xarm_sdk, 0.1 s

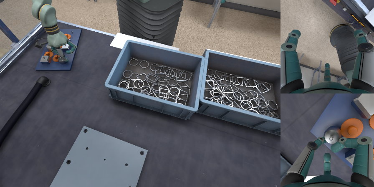R 63 -676 32, 23 -13 -96, -82 51 -27, 13, tips 0 -6 149, 16 9 108, -16 9 108. L 481 108 257, 0 0 -100, 0 -100 0, 142, tips 0 82 147, 71 -41 147, -71 -41 147. Base. Camera 755 -761 666, -36 33 -87, 67 74 0
right.set_servo_cartesian([62.6, -676.1, 32.4, -164.6, 1.0, -121.9])
right.set_gripper_position(77)
right.move_thumb(0.0, -5.9, 149.4)
right.move_index(16.0, 9.4, 108.0)
right.move_middle(-16.3, 9.5, 108.1)
left.set_servo_cartesian([481.0, 108.2, 256.9, 180.0, 0.2, 0.1])
left.set_gripper_position(850)
left.move_thumb(0.0, 82.0, 146.6)
left.move_index(71.1, -41.1, 146.5)
left.move_middle(-71.1, -41.1, 146.5)
base.move(0.0, 0.0, 0.0)

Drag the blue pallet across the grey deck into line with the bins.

right.set_servo_cartesian([44.1, -695.2, 32.3, -165.0, 0.2, -122.5])
right.set_gripper_position(79)
right.move_thumb(0.0, 6.5, 142.4)
right.move_index(15.3, 10.4, 108.5)
right.move_middle(-15.5, 10.0, 107.8)
left.set_servo_cartesian([480.2, 107.5, 257.5, 180.0, 0.1, 0.1])
base.move(-0.1, 0.1, 0.0)
